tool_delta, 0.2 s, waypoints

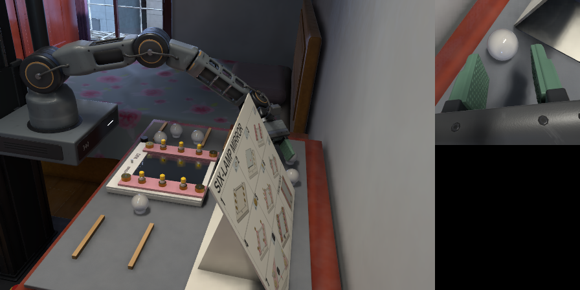R 209 526 935, 40 50 -77, -88 -1 -47, 47. Base. Camera 599, 3 47 88, 100 -6 0

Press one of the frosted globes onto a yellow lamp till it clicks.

R492494510501500500500 B500500500
